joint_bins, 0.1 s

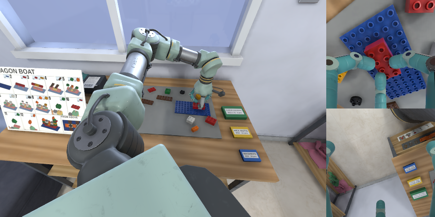R joints 113 35 -79 105 -116 136 115, 425 -153 314, 0 0 -100, 0 100 0, 142, tips 0 -82 147, 71 41 147, -71 41 147. L joints 103 59 -120 91 -108 85 -123, 497 414 43, -1 0 -100, -61 -80 0, 22, tips 0 23 133, 15 -9 132, -15 -9 133. Torso joints 267. Base. Head 59 46. Camera 67 71 543, 35 60 -72, 86 -51 0

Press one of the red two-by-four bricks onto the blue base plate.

128 128 128 128 128 128 128 255 128 128 128 128 128 128 128 128 128 128 128 128 128 128 128 128 13 128 128 128 128 128 128 128 128 128 128 128 128 128 128 128
